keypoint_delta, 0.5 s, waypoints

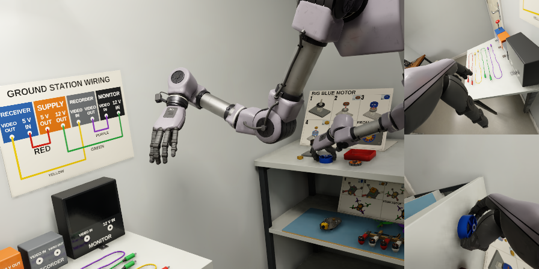R 479 497 1653, 30 81 50, -85 -1 53, 52, tips 14 12 125, 23 79 125, 5 78 125, -12 43 55, -28 40 51. L -141 262 1106, -9 100 4, 39 0 92, 96, tips 15 12 123, 26 -105 124, 5 -106 125, -16 -106 122, -40 -102 103. Base. Camera 516, -2 19 98, 99 12 0

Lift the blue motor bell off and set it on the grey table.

R502493500507500496491501503t500495500i501506500m500505500r500500500l500500500 L500500500 B500500500
